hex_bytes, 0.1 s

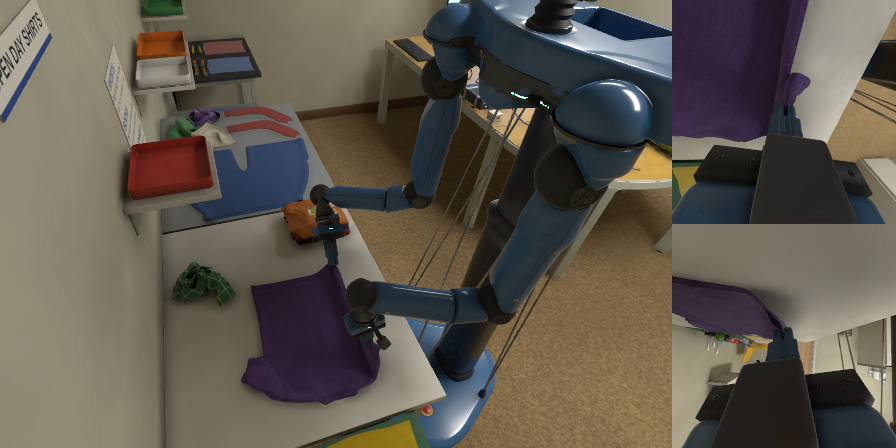R 18 964 856, 20 66 -73, 84 26 47, 3. L 110 949 571, 14 98 11, 93 -17 32, 4. Base. Camera 1023, 2 68 73, 100 -3 0

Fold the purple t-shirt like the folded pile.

80C7CE80580D8088D7FFF7FD7C77EA7D77F6818F85800800800
